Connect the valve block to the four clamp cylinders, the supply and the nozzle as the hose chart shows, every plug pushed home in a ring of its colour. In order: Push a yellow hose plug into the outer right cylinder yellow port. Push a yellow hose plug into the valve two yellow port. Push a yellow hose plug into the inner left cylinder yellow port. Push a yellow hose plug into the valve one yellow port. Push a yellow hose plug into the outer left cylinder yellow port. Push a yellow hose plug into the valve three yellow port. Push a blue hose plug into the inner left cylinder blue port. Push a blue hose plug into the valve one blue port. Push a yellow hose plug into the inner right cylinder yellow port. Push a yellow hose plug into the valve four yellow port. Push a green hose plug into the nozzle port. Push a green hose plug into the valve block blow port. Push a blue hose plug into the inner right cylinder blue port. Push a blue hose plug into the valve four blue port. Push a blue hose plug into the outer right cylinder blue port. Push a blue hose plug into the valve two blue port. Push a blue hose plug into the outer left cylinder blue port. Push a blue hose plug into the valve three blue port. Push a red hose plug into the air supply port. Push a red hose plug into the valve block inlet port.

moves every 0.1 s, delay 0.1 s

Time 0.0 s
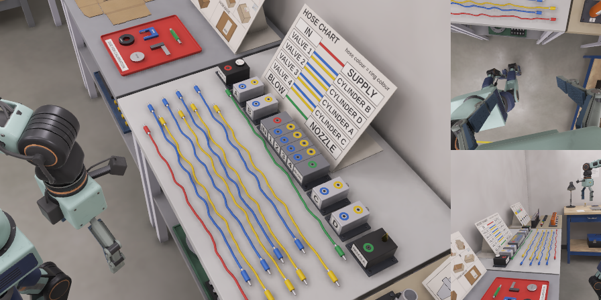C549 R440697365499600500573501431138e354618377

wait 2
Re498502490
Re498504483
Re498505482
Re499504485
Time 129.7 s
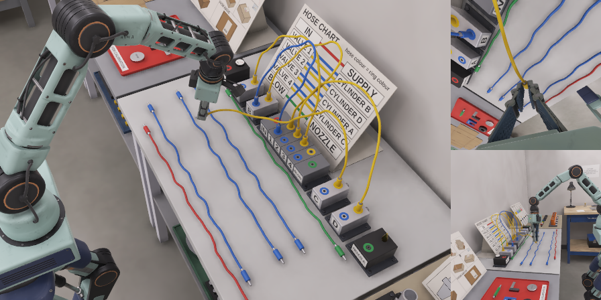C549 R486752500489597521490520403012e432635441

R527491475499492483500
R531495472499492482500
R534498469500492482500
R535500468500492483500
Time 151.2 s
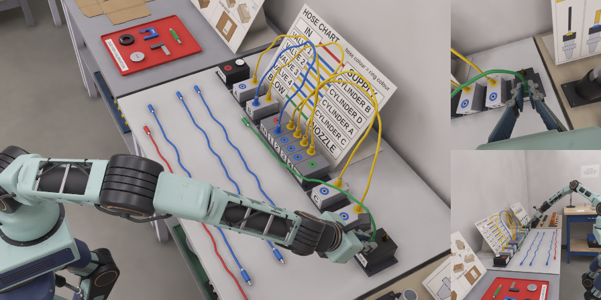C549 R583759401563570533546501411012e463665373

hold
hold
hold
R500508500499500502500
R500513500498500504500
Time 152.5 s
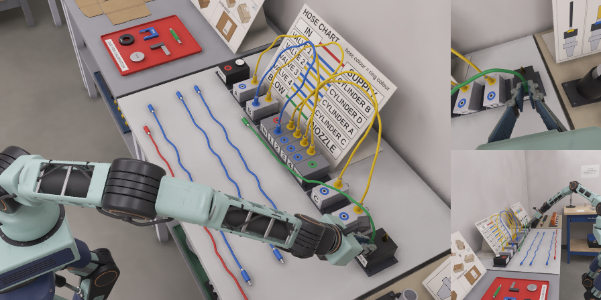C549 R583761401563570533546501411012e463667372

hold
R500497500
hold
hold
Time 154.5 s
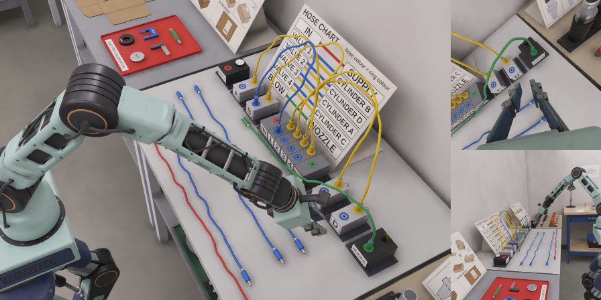C549 R552751411551584518506517402024e447637398

R469498543504515512500
R469499542503515512500
R470499543503515512500
R470500544504515512500
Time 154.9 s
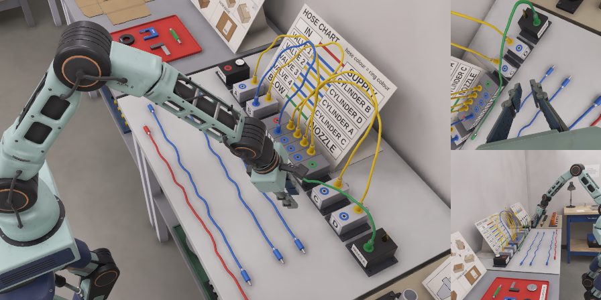C549 R538750429539591512480521404024e441633418

R473501544504515512500
R477503547503515512500
R481505548503514511500
R484505549503514511500
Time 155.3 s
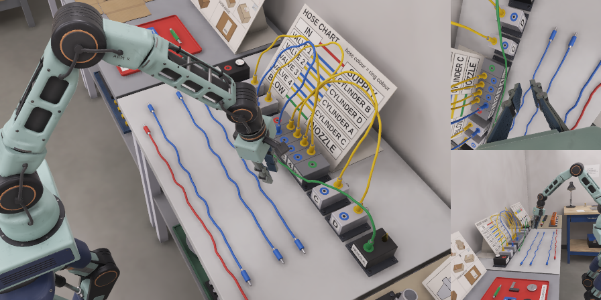C549 R526750449525596510455520413024e436633432

R485505551504514511500
R486506551504514511500
R486507550504514510500
R485506550504514510500
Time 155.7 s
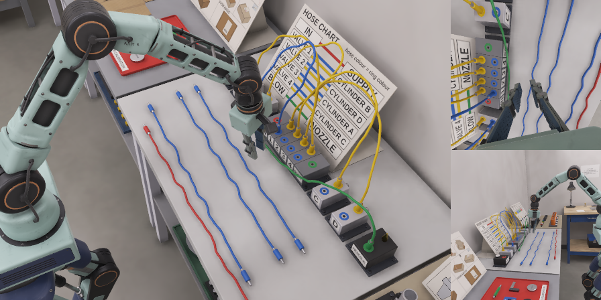C549 R519752470511599510435515426024e438639444

R485506551504514510500
R485506550504514511500
R488506547504513510500
R494506542504512508500
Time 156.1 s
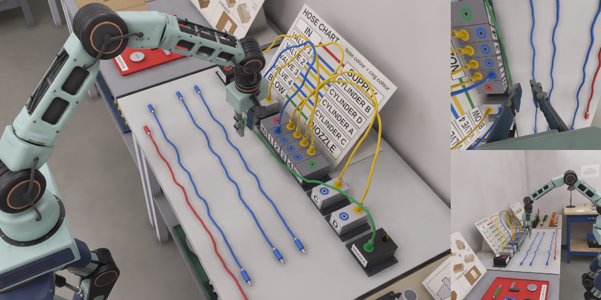C549 R513755492498599514419506442024e440647453

R502506535503509506500
R512507526502504504500
R517506517
R514504509501501500500
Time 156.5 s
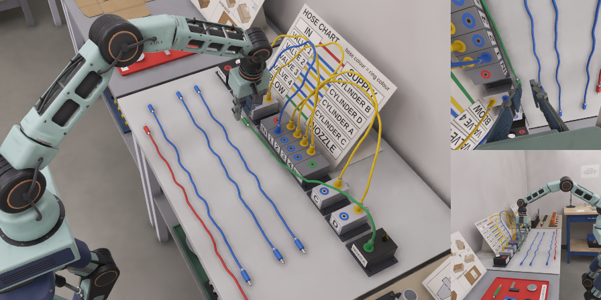C549 R514758509490598518411499454024e448661459

R508501504
hold
hold
hold
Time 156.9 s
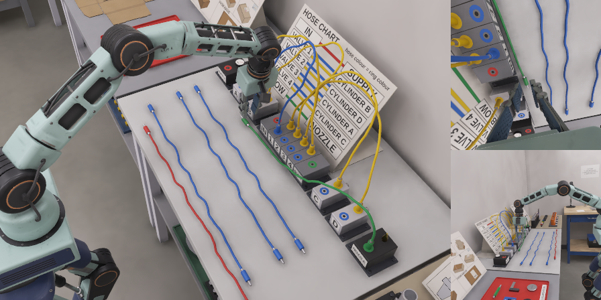C549 R517759510490598518411500454024e449664460

hold
hold
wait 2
R502514500
R503528500
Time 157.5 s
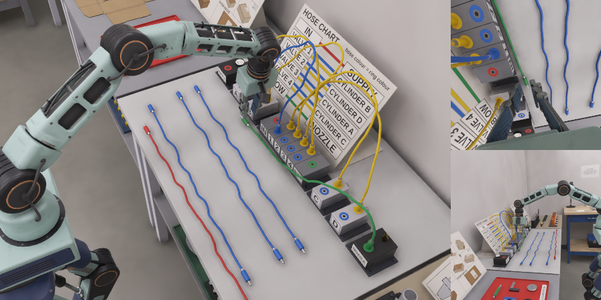C549 R517759510491598518411500454024e450664460

R503532500e505516506
R502526500
R501518500
R500512500
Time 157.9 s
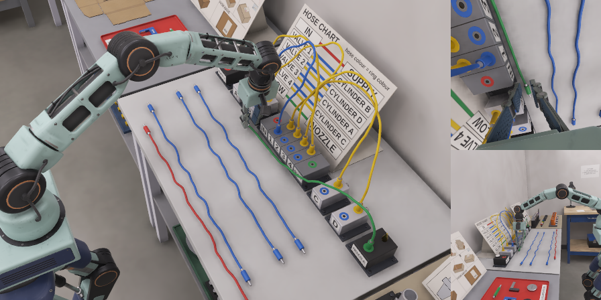C549 R518772510490598518411500454024e452671462

R495506497
R489503495
R487500494
R487499494
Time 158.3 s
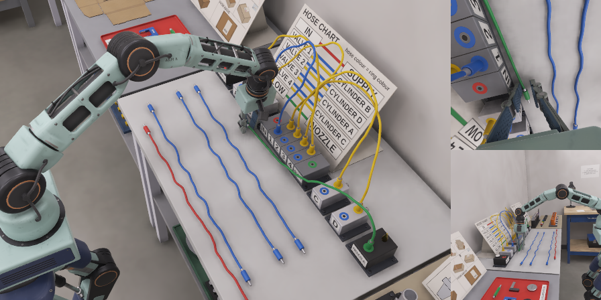C549 R516774509490598518411500454024e451669462

R487500494
R488499494
R493493495
R498489497501500501500
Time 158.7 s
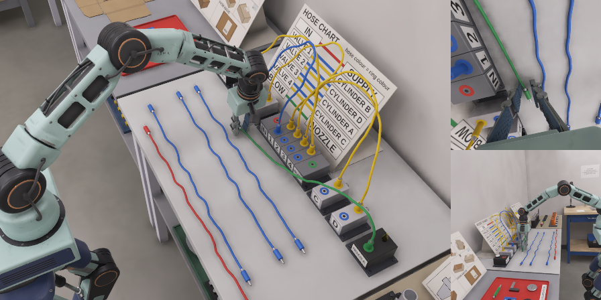C549 R510773506491598519411500454024e447661461

R503490498506500504500
R507494496510500506500
R509496495513499507500
R509497495515499508500
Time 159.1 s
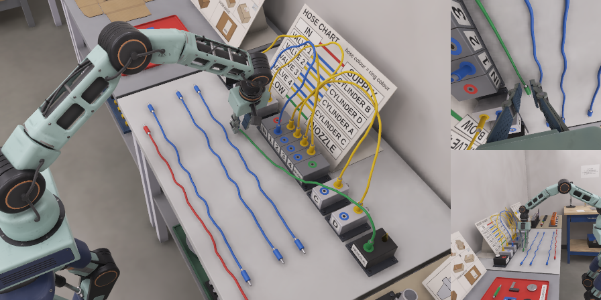C549 R511770505486596526411500454024e450661456

R509498495516500508500
R509499495516500508500
R509499495515500508500
R508500496515500507500
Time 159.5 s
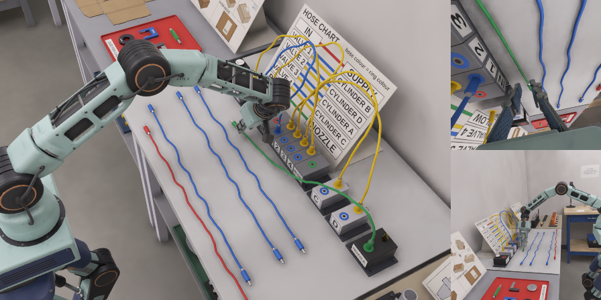C549 R515769503475585547411500454024e460665445

R507499496513500506500
R505499497510500505500
R503500499
R501500500502500501500
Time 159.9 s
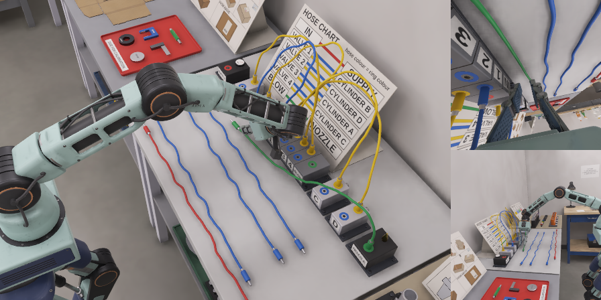C549 R518768502468572562411500454024e468673436

hold
hold
hold
hold
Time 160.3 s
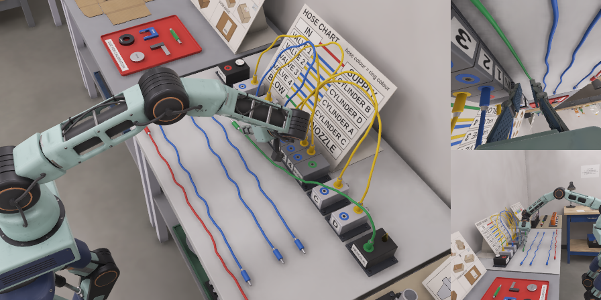C549 R519768502467571563411500454024e469674436

hold
R491503508500498500500
R483505516500495501500
R480506520500493501500
R482507518500494500500
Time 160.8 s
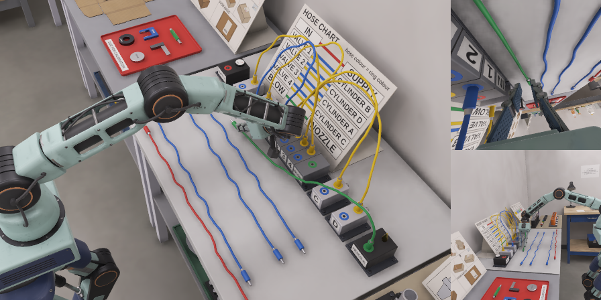C549 R514770506464570561414499449024e468674438

R487510512500496500500
R494512505
R499510501
R500507500
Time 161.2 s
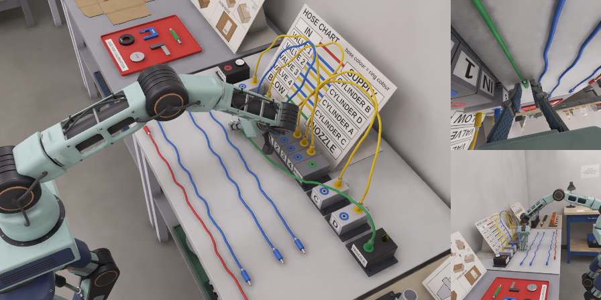C549 R509774510461570559416499445024e468677441

R500505500
hold
R500505500499500500476
hold
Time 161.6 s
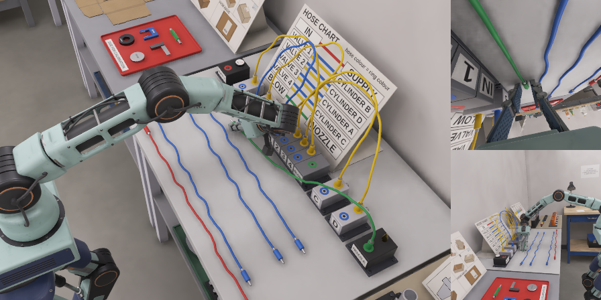C549 R509774510460570559416499445024e468678441

hold
hold
R501504500
hold
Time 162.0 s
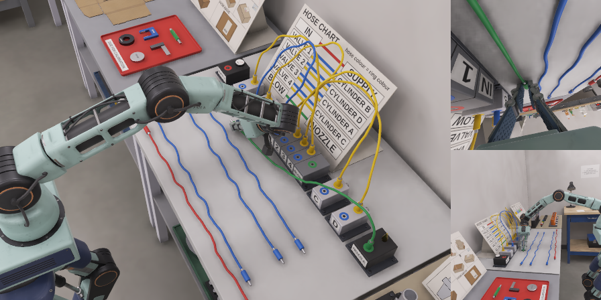C549 R509774510460570559416499445012e468678441

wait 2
R501491500499497495500
R500479498497493490500
R499472494496491486500
R499475488496490485500
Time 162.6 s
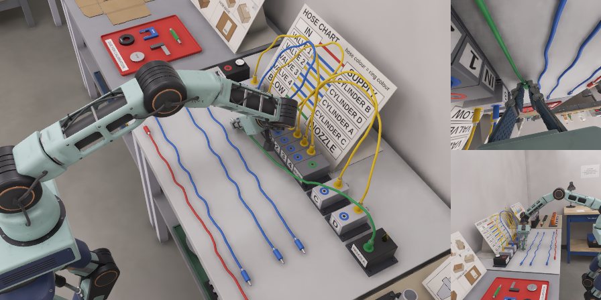C549 R509770510463574556419504441012e466673442

R499480482496489484500e478465503
R499484478495489484500
R498487477495490485500
R498487476495490485500
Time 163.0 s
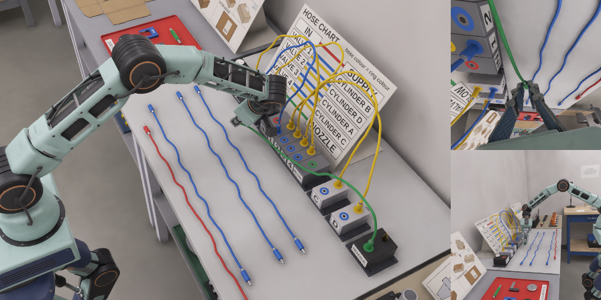C549 R509761502476586546434520428012e454654442

R498487476495489485500
R497487477495489485500
R498488478495490485500
R498488477495490485500
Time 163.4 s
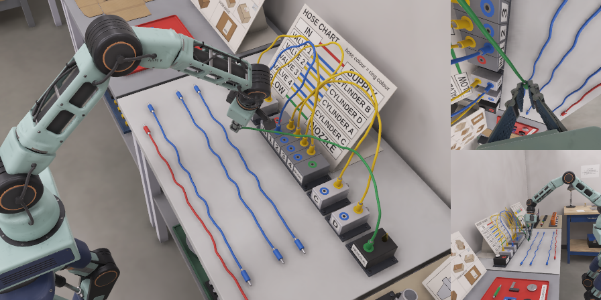C549 R508756492488592538450527418012e447644440

R497488477495490484500
R498489477496490484500
R502491477496490485500
R507493477495490485500
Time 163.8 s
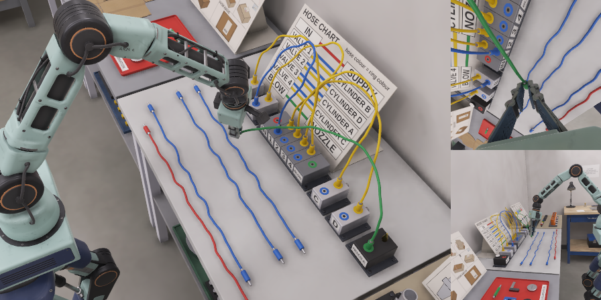C549 R507751482506595532470532410012e436634435

R514496478495490485500
R520498478495489485500
R523500478495490485500
R522500478496490485500
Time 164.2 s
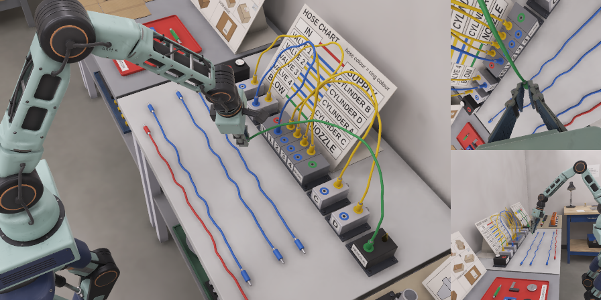C549 R513749473522593528493530405012e431629430

R522500478496490484500
R523500477496490484500
R523501478496490484500
R523501478496490484500
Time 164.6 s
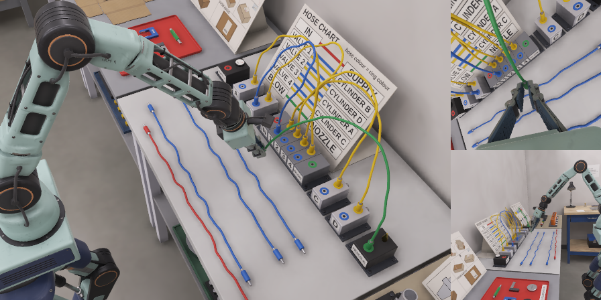C549 R524749462542587528517522404012e434629420

R524502480496490485500
R526503486496491486500
R530504498497492487500
R534506508497493489500
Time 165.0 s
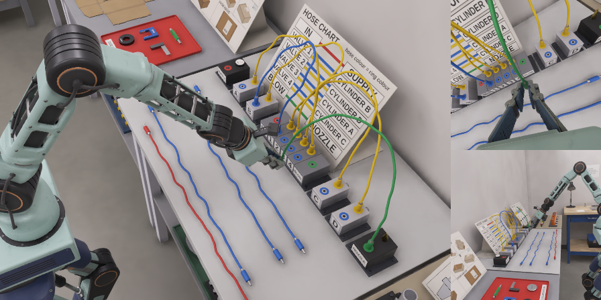C549 R533750455554579529533512406012e440631408

R535508515498493490500
R533509518498494491500
R530509515499496493500
R523508513499497496500
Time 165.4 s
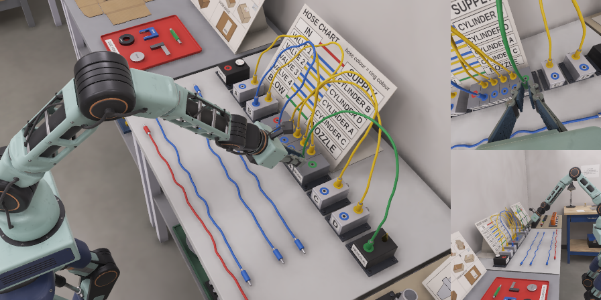C549 R548753460562571533544503410012e452641405

R515506509
R507504504500500499500
R502502501
hold
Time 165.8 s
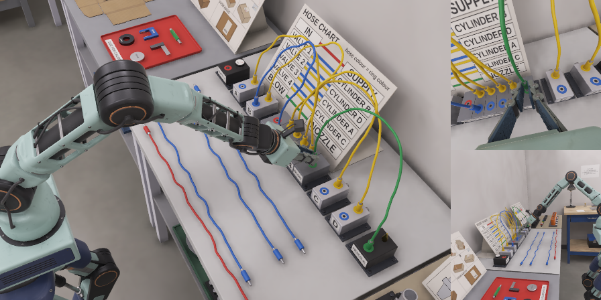C549 R555756464564569534546500411012e457646407

R500500501
hold
R500500500
hold
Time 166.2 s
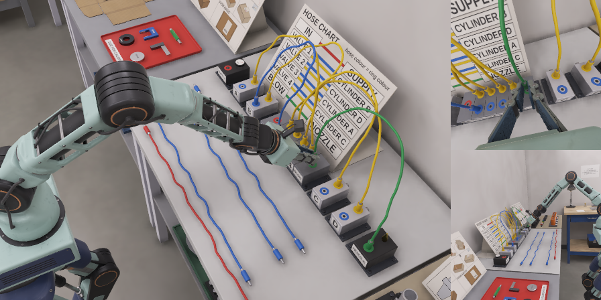C549 R555756465564569534546500411012e457646407

hold
hold
hold
hold
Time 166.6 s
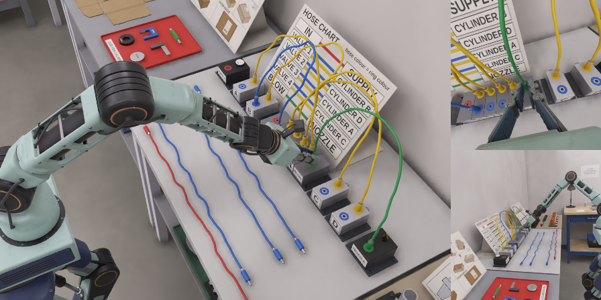C549 R555756465564569534546501411012e457646407

R500502501
R500504501
R500505501
R500505500
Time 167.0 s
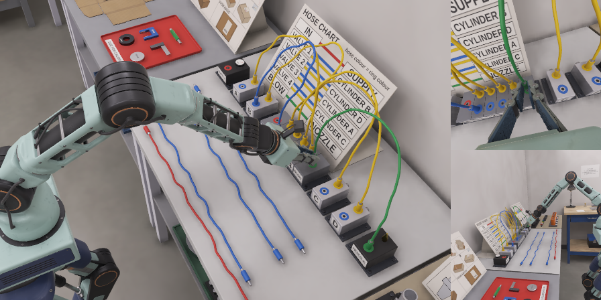C549 R555757465564569534546500411012e458647407

R499506500
R499506499
R499506499
R499507499
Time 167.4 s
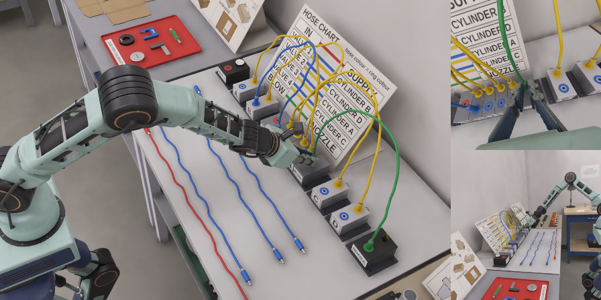C549 R555759465565568534546500411012e459648407

hold
hold
R499511500499500503500
R499515500498500504500
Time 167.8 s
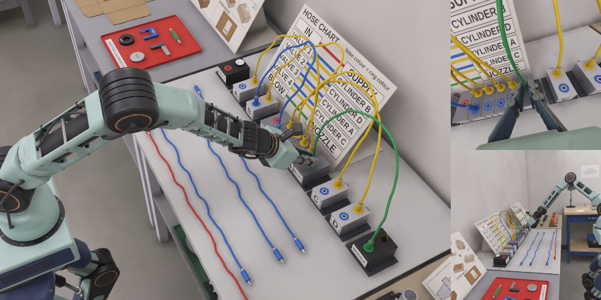C549 R555759465565568534546500411012e459649406

R498515499
R497517499499500503500
R497517499500500503500
R497513499500500501500
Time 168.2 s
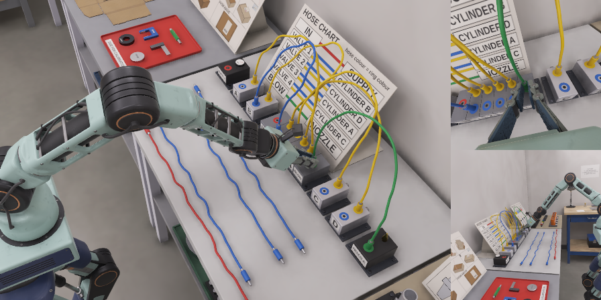C549 R555761465565569533546500411012e460650407

R498507499
R499502500500500502500
R500499500
R500498500
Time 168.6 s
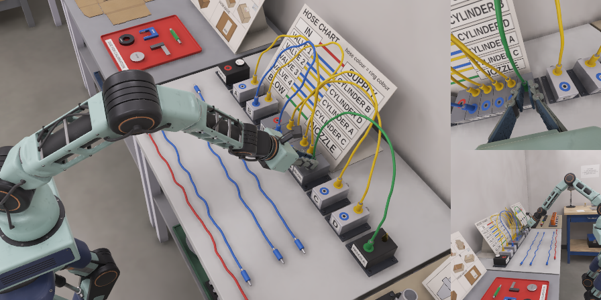C549 R555761465565568534546501411012e460650406

hold
hold
hold
hold
R500498500500500499512
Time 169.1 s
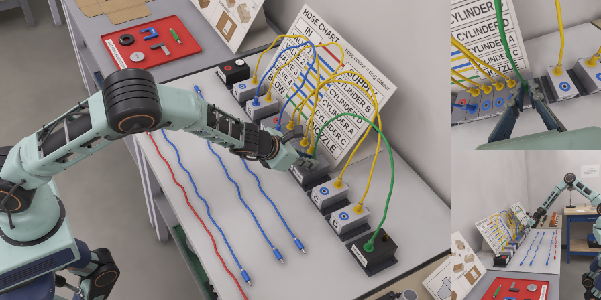C549 R556761465564569534546501411012e460650406

hold
hold
hold
R496499498
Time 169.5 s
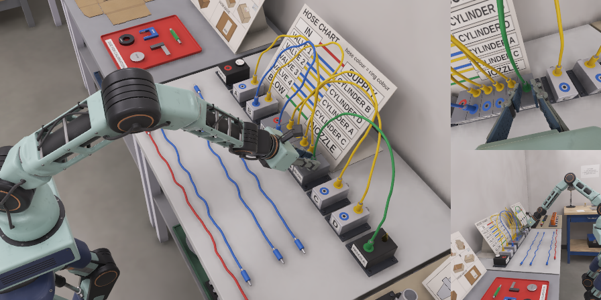C549 R556761465565568534546500411024e460650406

R487495494499499501500
R477490489497498501500
R469486485494496502500
R465485483491493503500
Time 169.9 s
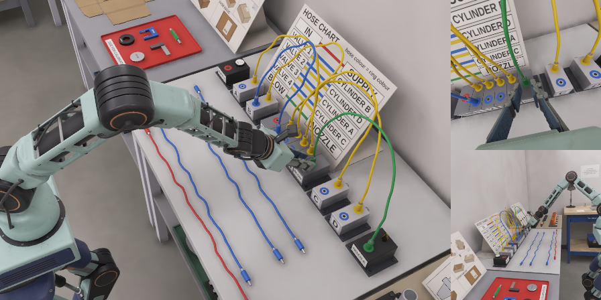C549 R550758462564569533547499412024e456645405

R466486482488491505500
R471489482486490506500
R481492486485490505500
R490495487484490505500
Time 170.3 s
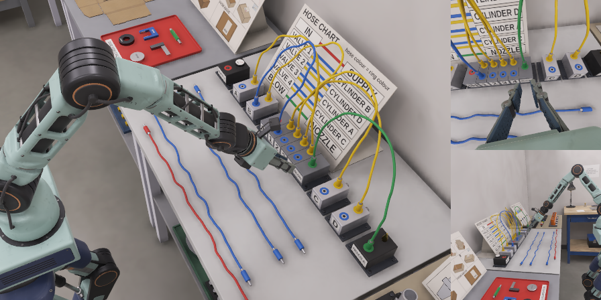C549 R536753455556578529558488419024e443634408

R496497488484490506500
R499497489484489506500
R499498488484489505500
R498499489485490505500
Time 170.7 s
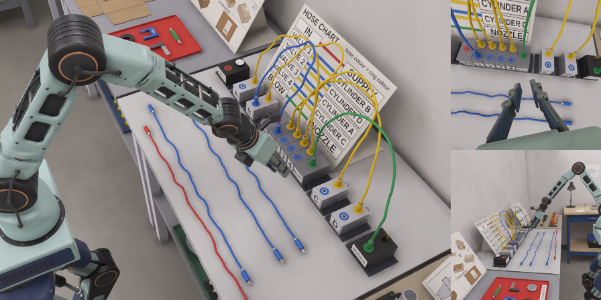C549 R533751449546587518571476434024e438631419

R497499489484490505500
R497499489484490505500e499504520
R497499490485490505500e500505518
R498500490485490505500
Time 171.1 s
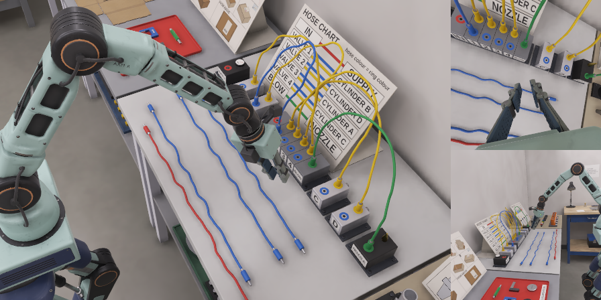C549 R532750444537593502584468455024e437633428

R498501489485490505500
R499502490485489505500
R500504491484489505500
R502506492485490504500
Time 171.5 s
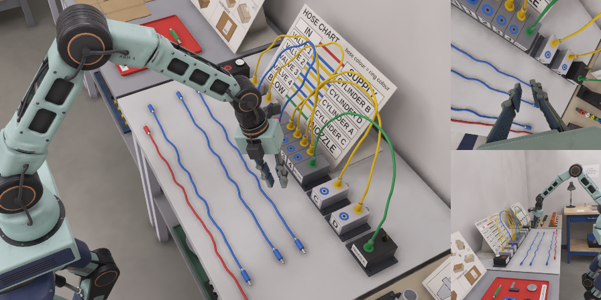C549 R531751439530594487592467477024e439636433

R504507493485490504500
R505508492485490505500
R506510493485490505500
R506510493485490505500
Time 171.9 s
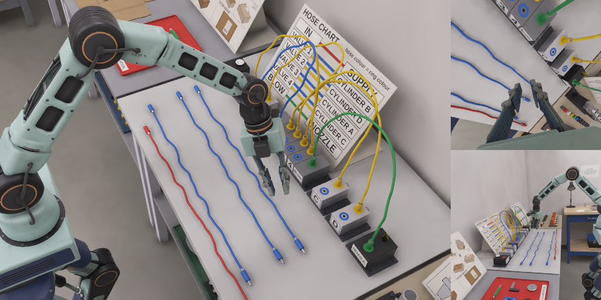C549 R533753436527592472596471497024e442640438

R505510493484489505500
R504509492485489504500
R504509492485489504500
R505510491485490505500
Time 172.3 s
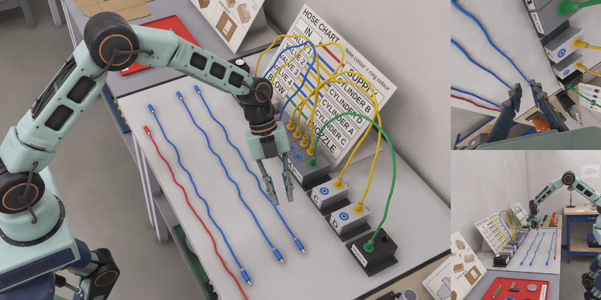C549 R535758433527586456596480518024e446647445

R505511492485490505500
R505513489486490504500
R506515486488491503500
R507516486490493503500
